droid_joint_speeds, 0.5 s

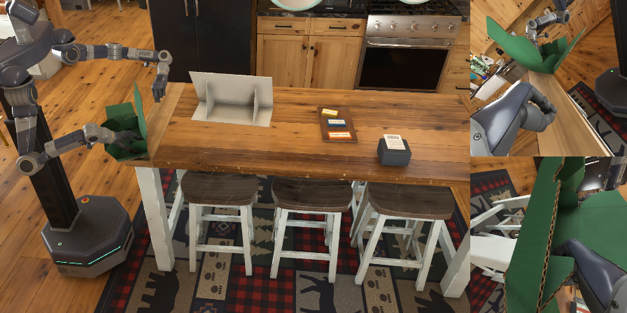R joints 76 24 -90 109 47 -59 -84, 482 -119 19, 66 -5 -75, 5 100 -2, 21, tips 14 40 124, 20 50 119, 4 100 125, -15 97 122, -28 97 106. L joints 57 71 -83 60 116 -90 -95, 487 290 56, -2 -16 -99, 10 98 -16, 0, tips 15 -41 123, 24 -49 125, 6 -49 125, -10 -41 60, -22 -40 55. Torso joints 656. Base. Camera 1146 -1554 1170, -10 78 -62, 99 11 -2

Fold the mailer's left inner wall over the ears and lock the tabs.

[-0.32, 0.13, 0.24, -0.11, 0.10, -0.08, 0.16, 0.94, 0.000, 0.000, 0.000, 0.000, 0.000, 0.000, 0.000, 0.000, 0.000, 0.000, 0.000, 0.000, 0.000, 0.000, 0.000, 0.00, 0.00, 0.00, -0.01, 0.00, 0.00, 0.00, 1.00, 0.000, 0.000, 0.000, 0.000, 0.000, 0.000, 0.000, 0.000, 0.000, 0.000, 0.000, 0.000, 0.000, 0.000, 0.000, 0.000, 0.000, 0.000, 0.000]
